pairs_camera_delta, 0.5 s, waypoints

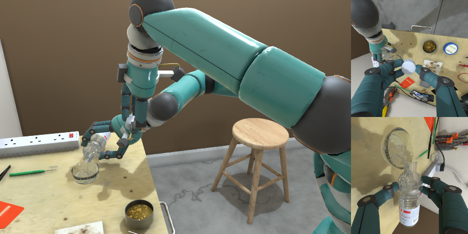R -222 86 891, -82 48 30, -57 -72 -41, 42, tips 0 -30 145, 12 32 147, -12 28 146. L -87 8 656, -21 74 64, 27 68 -69, 21, tips 0 19 146, 12 -20 147, -12 -17 146. Camera 549, 2 -88 -47

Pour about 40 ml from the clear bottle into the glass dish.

R: position x=+0 y=+0 z=+0 rotation rx=+0.9 ry=+0.0 rz=+0.0 grip=-15 thumb thumb_x=+0 thumb_y=+40 thumb_z=-19 index index_x=+0 index_y=-33 index_z=-11 middle middle_x=+0 middle_y=-30 middle_z=-11 | L: position x=+0 y=+0 z=+0 grip=-15 thumb thumb_x=+0 thumb_y=-12 thumb_z=-4 index index_x=+0 index_y=+12 index_z=-4 middle middle_x=+0 middle_y=+7 middle_z=-2
